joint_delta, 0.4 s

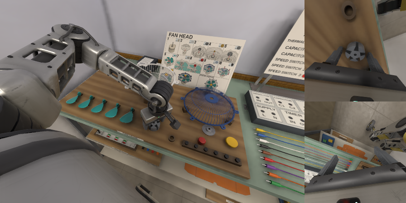R joints 77 111 -51 140 -66 103 -15, 206 -365 258, 0 0 -100, -76 65 0, 110. L joints 90 44 -114 125 -110 78 -34, 345 183 45, 8 15 -99, -88 48 0, 74. Torso joints 427. Base. Head 32 47. Camera 107 42 480, 58 36 -73, 53 -85 0

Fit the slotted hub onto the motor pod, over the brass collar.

L500500500500500500500471 B500500500
